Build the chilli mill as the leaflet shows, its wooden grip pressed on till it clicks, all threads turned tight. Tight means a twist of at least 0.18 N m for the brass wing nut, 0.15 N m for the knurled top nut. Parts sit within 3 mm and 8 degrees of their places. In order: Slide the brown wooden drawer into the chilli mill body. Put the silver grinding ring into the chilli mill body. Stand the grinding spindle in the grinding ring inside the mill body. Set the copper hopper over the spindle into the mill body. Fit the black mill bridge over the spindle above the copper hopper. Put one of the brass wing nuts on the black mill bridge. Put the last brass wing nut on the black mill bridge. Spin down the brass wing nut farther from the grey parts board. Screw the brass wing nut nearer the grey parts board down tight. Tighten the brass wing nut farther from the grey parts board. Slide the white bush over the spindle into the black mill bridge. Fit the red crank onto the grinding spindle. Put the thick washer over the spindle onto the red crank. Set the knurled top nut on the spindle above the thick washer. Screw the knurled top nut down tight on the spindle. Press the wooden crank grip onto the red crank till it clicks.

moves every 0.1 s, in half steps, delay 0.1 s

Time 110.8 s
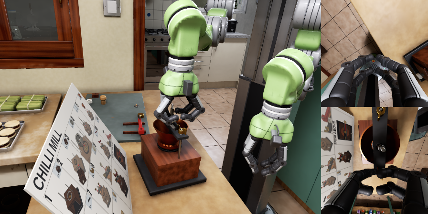C524 R512572382500600500593500536000t500499647i518511609m482511609r482489608e539522455 L566592368500600500406500533004t518510647i518490647m482490647r482510647e609554428

R531500518
R536498504t501503499
R534498490
R526498479t500504498
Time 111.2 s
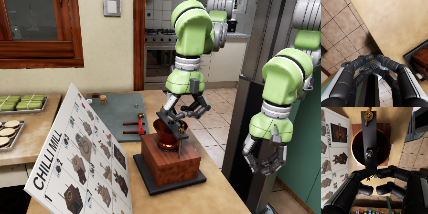C524 R517572385500600500593500536000t500498648i518511609m482511609r482489608e542525456 L566592368500600500406500534004t518510647i518490647m482490647r482510647e609554428

R513498473
R504498470t499503498
R488498474
R477500479t499498500
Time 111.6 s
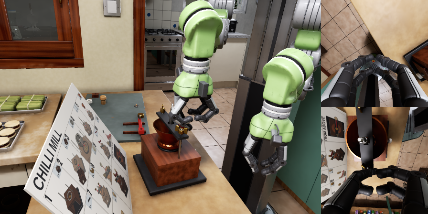C524 R520572378500600501593499536000t501504645i518511609m482511609r482489608e542519451 L567592368500600500406500534004t518510647i518490647m482490647r482510647e609554428

R467500490t499496502
R466500501
R468500515t499494503
R473502527t500493503
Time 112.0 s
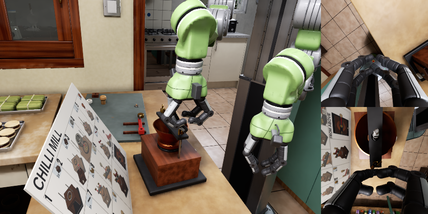C524 R515572376500600501593499536000t500506644i518511609m482511609r482489608e539514449 L567592368500600500406500533004t518510647i518490647m482490647r482510647e609554428

R484502537t500494503
R499500542t500494503
R514498538t501497501
R525498530
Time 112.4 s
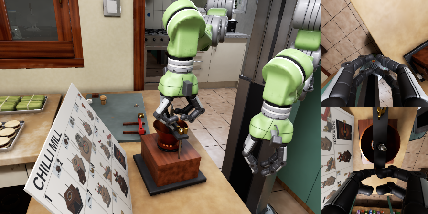C524 R511572382500600500593500536000t499495649i518511609m482511609r482489608e539523455 L566592368500600500406500534004t518510647i518490647m482490647r482510647e609554428

R532498516t501503499
R536500504
R533500492
R527500482t500506498
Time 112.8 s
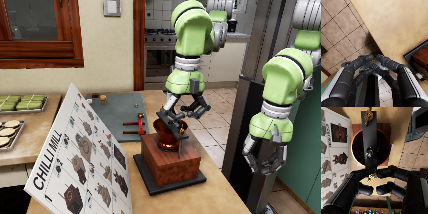C524 R517572385500600500593500536001t500494649i518511609m482511609r482489608e542525456 L566592368500600500406500534004t518510647i518490647m482490647r482510647e609554428

R515498474t500507497
R504498470t499506497
R490496471t499503498
R478498476
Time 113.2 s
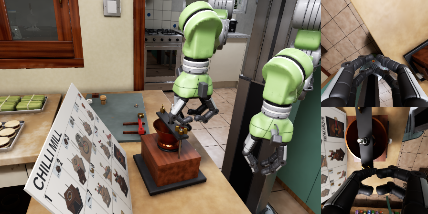C524 R520572380500600501593500536000t501503646i518511609m482511609r482489608e543521452 L567592368500600500406500534004t518510647i518490647m482490647r482510647e609554428

R468500488t499497501
R465500503
R468500515t499494503
R471500526t499493503
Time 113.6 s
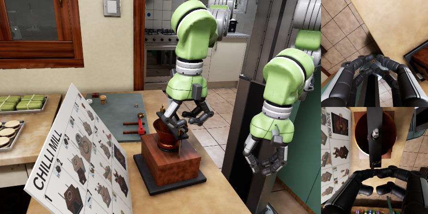C524 R514572376500600501593499536000t500506644i518511609m482511609r482489608e539515450 L567592368500600500406500533004t518510647i518490647m482490647r482510647e609554428

R482502536t500492503e495530524
R497502541t500495502
R513500538t501497501
R524500532t501500500
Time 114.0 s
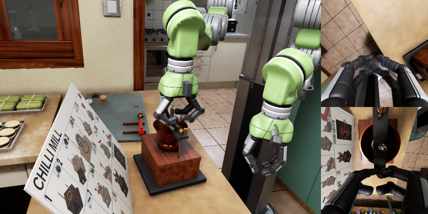C524 R511572381500600500593500536000t499497648i518511609m482511609r482489608e538520453 L566592368500600500406500534004t518510647i518490647m482490647r482510647e609554428

R533498519t501502500
R537498507t500502500
R533498492t500503499
R527500482t500506498
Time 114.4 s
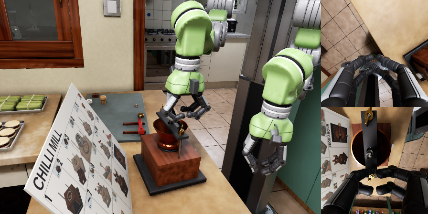C524 R517572385500600500593500536002t500494649i518511609m482511609r482489608e542525456 L566592368500600500406500534004t518510647i518490647m482490647r482510647e609554428

R517500475t500507497
R506498470t499506497
R490496471t499504498
R478498476t499500500
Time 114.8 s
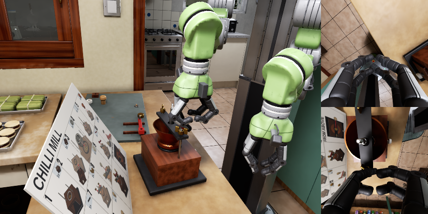C524 R520572379500600501593500536000t501504645i518511609m482511609r482489608e542519451 L567592368500600500406500534004t518510647i518490647m482490647r482510647e609554428

R470500488
R466500501
R466500514t499495502
R471502526t499494503
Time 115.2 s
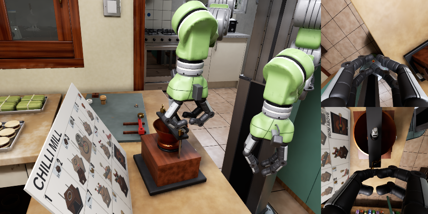C524 R515572376500600501593499536000t500507644i518511609m482511609r482489608e539514450 L567592368500600500406500533004t518510647i518490647m482490647r482510647e609554428

R482502536t500494503
R496502540t500495502
R510498538t500495502
R522498531t501498500
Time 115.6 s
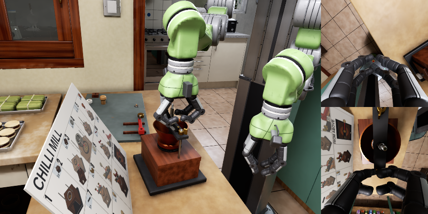C524 R511573382500600500593500536000t499498648i518511609m482511609r482489608e539522455 L566592368500600500406500534004t518510647i518490647m482490647r482510647e609554428

R532498520
R536500509t501503499
R534500495
R529498483
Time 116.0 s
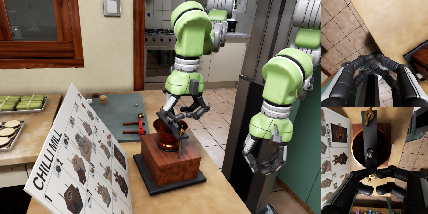C524 R517573385500600500593500536001t500494649i518511609m482511609r482489608e542525456 L566592368500600500406500534004t518510647i518490647m482490647r482510647e609554428

R518498473t500505498
R506498470t500506497
R492498471498500499500t499505498
R481498475
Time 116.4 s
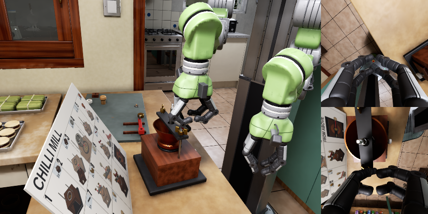C524 R520573379500600501593499536000t502503646i518511609m482511609r482489608e542520451 L567592368500600500406500534004t518510647i518490647m482490647r482510647e609554428

R470500485
R465500498t498496502
R467500513
R470500525
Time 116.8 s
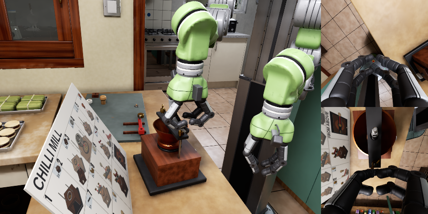C524 R515573376501600500593499536000t500507644i518511609m482511609r482489608e540514449 L567592368500600500406500533004t518510647i518490647m482490647r482510647e609554428

R480502535t500495502
R494502539t500495502
R509500540t501496501
R521498535t501495501
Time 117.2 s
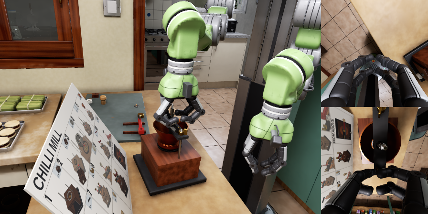C524 R511573381501600500593500536000t499500647i518511609m482511609r482489608e538520453 L566592368500600500406500534004t518510647i518490647m482490647r482510647e609554428

R530498521t501498500
R534500508t501502499
R524500501t501502499
Rt500503499
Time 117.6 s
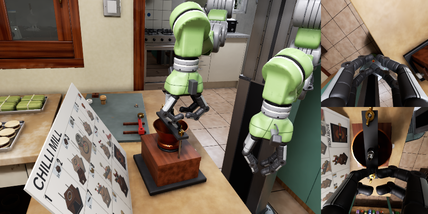C524 R517573385500600500593500536002t500494649i518511609m482511609r482489608e542526457 L566592368500600500406500534004t518510647i518490647m482490647r482510647e609554428

Rt500503499
Rt500504499
Rt500505498
R503494504t500506498
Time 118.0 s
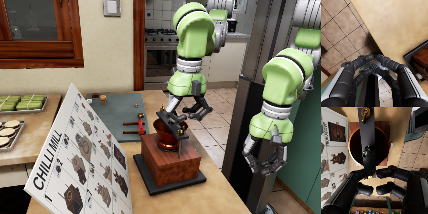C524 R517573385500600500593500536001t501495648i518511609m482511609r482489608e542526456 L566592368500600500406500534004t518510647i518490647m482490647r482510647e609554428

R503478504t500506498
R504462509t499507498
R510450534t499507497
R512450566t499505498
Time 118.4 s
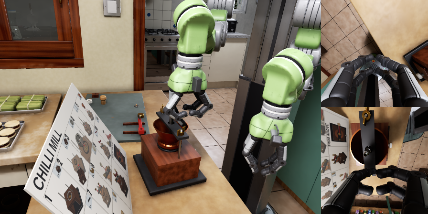C524 R517569385500600500593500536000t500501647i518511609m482511609r482489608e542524458 L566592368500600500406500533004t518510647i518490647m482490647r482510647e609554428

R496468594t500499500
R473488605t500497501
R450516591
R442532563
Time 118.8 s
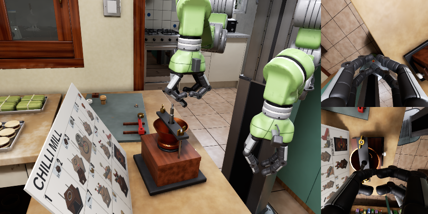C524 R515563403500600499593500536000t500501646i518511609m482511609r482489608e542528473 L567592368500600500406500533004t518510647i518490647m482490647r482510647e609554428

R457542532
R483538512
R498522504
R503506504
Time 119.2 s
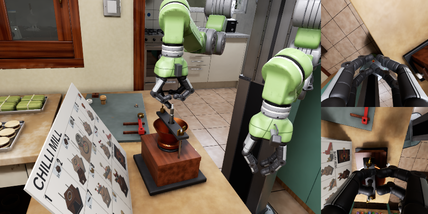C524 R508571409501600500593499536000t500501646i518511609m482511609r482489608e540532475 L566592368500600500406500533004t518510647i518490647m482490647r482510647e609554428

hold
hold
R488498496499498502500
R478500487e484486483
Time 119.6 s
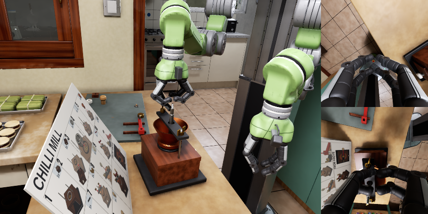C524 R508572409500600500593500536000t500501646i518511609m482511609r482489608e540533475 L567592368500600500406500533004t518510647i518490647m482490647r482510647e609554428

R470500488e481482484
R465500498t500496502
R467502513t500494503
R472500524
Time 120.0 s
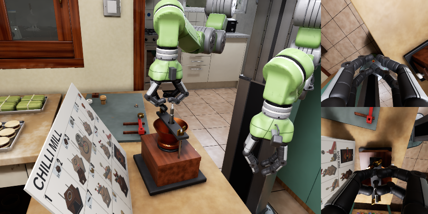C524 R502572407500600500593500537000t500504645i518511609m482511609r482489608e537530473 L567592368500600500406500533004t518510647i518490647m482490647r482510647e609554428

R483500534t501494502
R497498538
R511498537t501499501
R523498529
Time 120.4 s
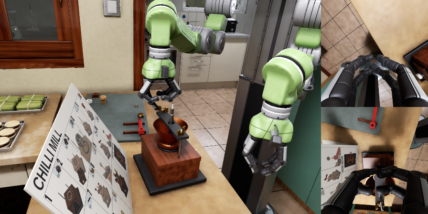C524 R499572412500600500593501537000t500496648i518511609m482511609r482489608e537531477 L566592368500600500406500534004t518510647i518490647m482490647r482510647e609554428

R531498518
R538500505t500505498
R533500492t500504498
R527500482
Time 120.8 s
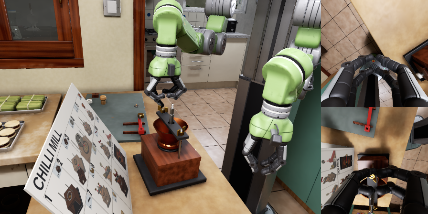C524 R504572416499600499593501537000t501497648i518511609m482511609r482489608e540533481 L567592368500600500406500534004t518510647i518490647m482490647r482510647e609554428

R515500474
R504498469
R492498471
R480498477t498498501
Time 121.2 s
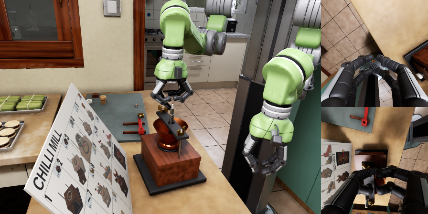C524 R508572410500600500593500537000t501503646i518511609m482511609r482489608e540532475 L566592368500600500406500534004t518510647i518490647m482490647r482510647e609554428

R471500486t498496502
R466502497t498494502
R466502510
R471502523t500495502
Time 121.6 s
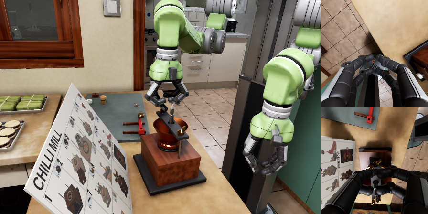C524 R503572407500600500593500537000t499503646i518511609m482511609r482489608e537530473 L567592368500600500406500533004t518510647i518490647m482490647r482510647e609554428

R481500533t500499501
R497498538t501499500
R511498537t501497500
R521498530t501497501
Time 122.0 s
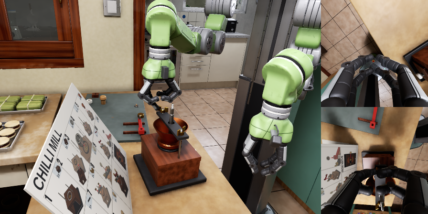C524 R499572412500600499593500537000t499498648i518511609m482511609r482489608e537532478 L566592368500600500406500534004t518510647i518490647m482490647r482510647e609554428

R530498520t501500500
R534500508t501501500
R532500494t501503499
R529498483
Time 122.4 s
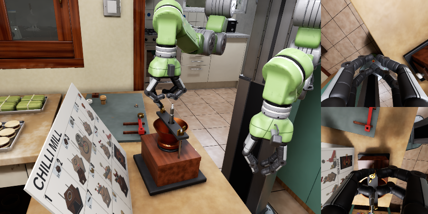C524 R504572416499600499593501537002t500493649i518511609m482511609r482489608e540533480 L566592368500600500406500534004t518510647i518490647m482490647r482510647e609554428

R521498475t499504498
R512500466t498504498
R496498467t498503498
R484498470t497502499
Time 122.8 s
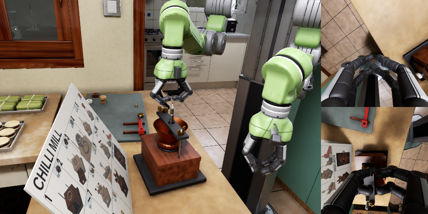C524 R508572410500600500593500537000t502501646i518511609m482511609r482489608e540532475 L566592369500600500406500534004t518510647i518490647m482490647r482510647e609554428

R471500481
R464502496t498496502
R463502511t499496502
R469502522t500499501
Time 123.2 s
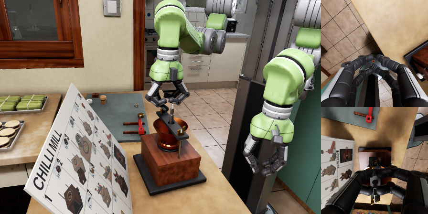C524 R503572407500600500593500537000t499505645i518511609m482511609r482489608e537531473 L567592368500600500406500533004t518510647i518490647m482490647r482510647e609554428

R480500532t500495502
R492498538t500494502
R508498538t501495502
R520498532t501499500
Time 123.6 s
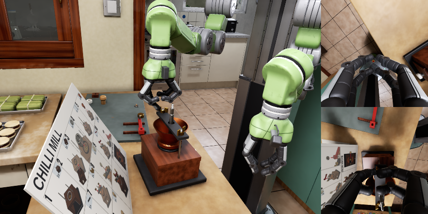C524 R499572411500600500593500537000t499499647i518511609m482511609r482489608e536532476 L566592368500600500406500534004t518510647i518490647m482490647r482510647e609554428

R530500521t501499500
R533500510t501501499
R533500496t501503498
R530500484t501503498
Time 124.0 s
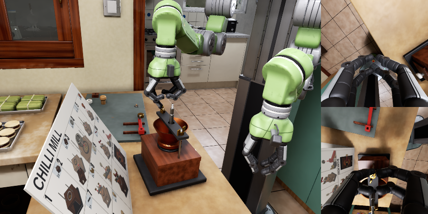C524 R504572416499600499593501537001t500494649i518511609m482511609r482489608e540534480 L566592368500600500406500534004t518510647i518490647m482490647r482510647e609554428

R520498474t501506498
R510498467t500506498
R496496467t499505498
R486498471t498502499
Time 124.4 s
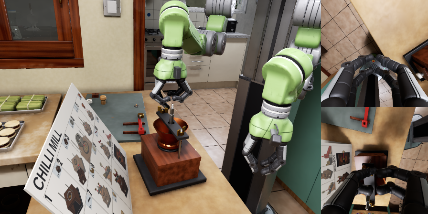C524 R508572410500600500593500537000t502503645i518511609m482511609r482489608e540533475 L566592369500600500406500534004t518510647i518490647m482490647r482510647e609554428

R473500482t498499500
R467502495
R464502509t498494503
R470500521
